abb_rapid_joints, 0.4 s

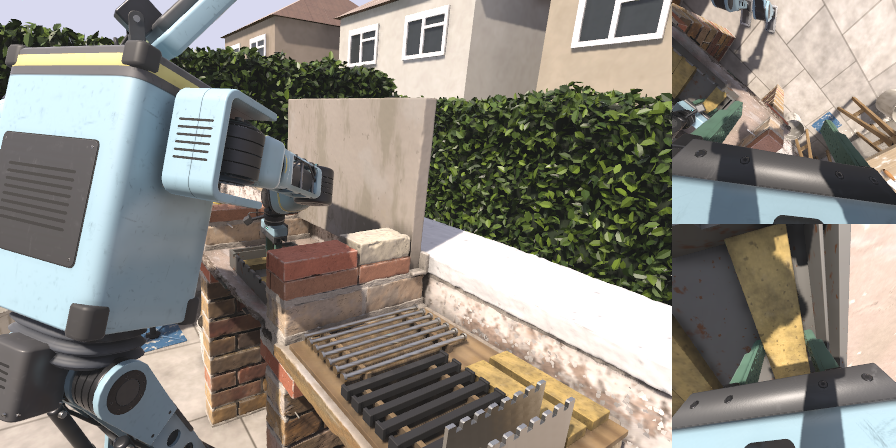R joints 92 5 -96 59 78 -71 92, 554 -7 35, 4 5 -100, 56 82 7, 56. L joints 129 67 -78 124 115 -110 63, 342 308 400, 0 0 -100, 0 100 0, 110. Torso joints 464. Base. Camera -538 -707 506, 89 39 -26, 41 -91 5
T_ROB_R: MoveAbsJ [91.8,4.7,-96.3,59.4,78.4,-71.0,91.6], vmax, fine, tool0;
T_ROB_R: g_MoveTo 55.7;
T_ROB_L: MoveAbsJ [129.3,67.3,-78.0,124.4,115.1,-110.1,62.6], vmax, fine, tool0;
T_ROB_L: g_MoveTo 110.0;
Set_torso [464.4];
Set_base [0.0,0.0,0.0];

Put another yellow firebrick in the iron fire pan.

T_ROB_R: MoveAbsJ [91.8,4.7,-96.2,59.3,78.4,-71.0,91.5], vmax, fine, tool0;
T_ROB_R: g_MoveTo 71.1;
